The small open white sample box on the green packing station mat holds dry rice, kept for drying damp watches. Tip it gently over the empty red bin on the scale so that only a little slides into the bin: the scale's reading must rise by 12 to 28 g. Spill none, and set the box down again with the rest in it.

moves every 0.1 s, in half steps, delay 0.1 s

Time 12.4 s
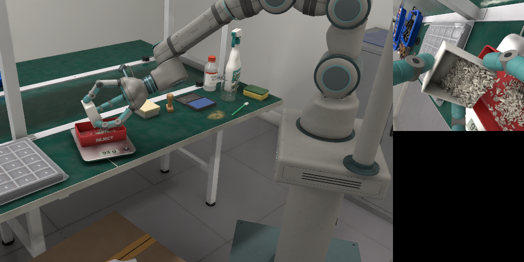C529 R430650545413539471535592517073t500456678i539523679m458524679e562550537

hold
hold
hold
hold
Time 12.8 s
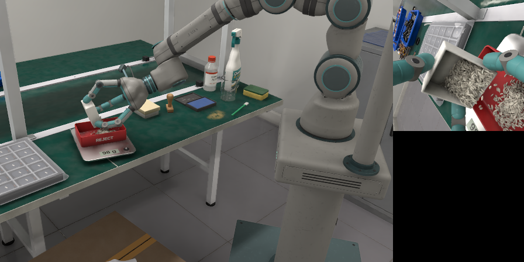C529 R430650545413539471535592517073t500456678i539523679m458524679e562550537

Ri488494496m514494496
hold
R499500499503500495500
R496500498505500488500
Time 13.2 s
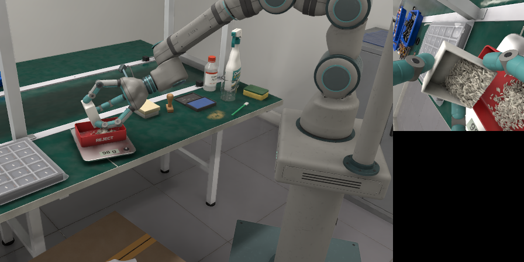C529 R430650545413539471535592517072t500456678i539523679m459524679e562550537

R493500495510500481500
R492502494514500474500
R489502494516500470500
R488502495516500467500
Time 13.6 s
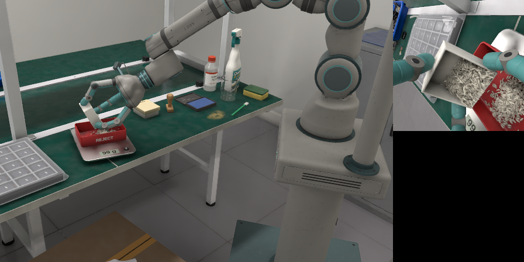C529 R428652544421555474550583524072t500456678i539523679m459524679e558543533

R489504494517500468500
R490502495519500470500
R495496497517502471500e469468471
R497486500514502471500e474468475
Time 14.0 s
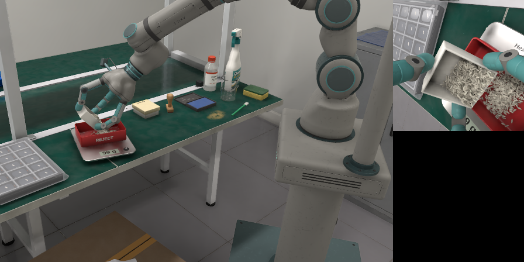C529 R427653543434573480566568532072t500456678i539523679m459524679e553538529

R515480508516500470500e490472480
R537478520517500468500
R555480531517496471500
R567486536517488474500
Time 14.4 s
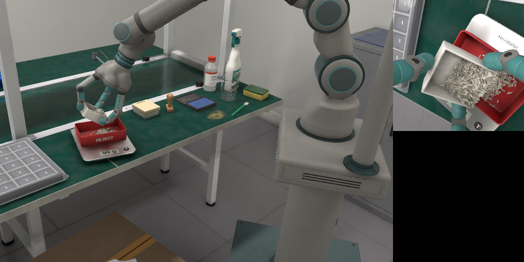C529 R433649546455589490580545540072t500456678i539523679m459524679e552530525

R573492537516482475500
R575496532514478477500
R572500529514474480500
R572502529514470482500
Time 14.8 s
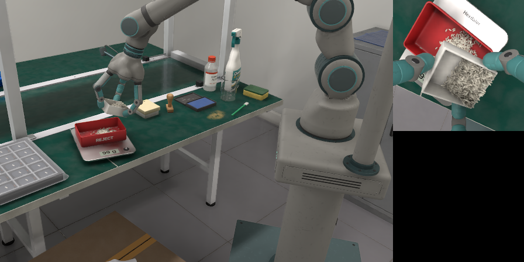C529 R447648553470595495580528553072t500456678i539523679m459524679e555527525

R571504528514470485500
R567504526512470487500
R565508525512468487500
R564510523513468488500
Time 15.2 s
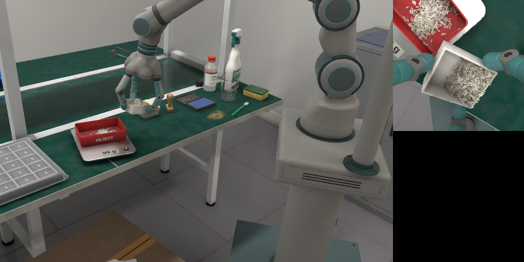C529 R464649559483598499566512575072t500456678i539523679m459524679e562523526

R563510522513468491500
R560512522513468491500
R560514522513468494500
R560516522512468495500
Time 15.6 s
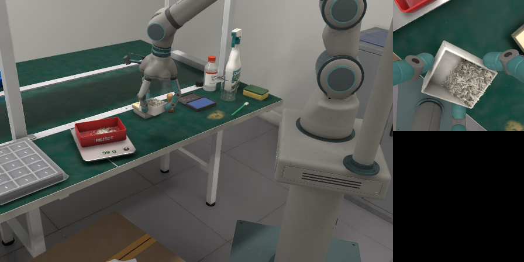C529 R477651564488599505548501588072t500456678i539523679m459524679e567521525

R557516522512468495500
R554518521510466496500
R554522521507466499500
R554524521504466499500
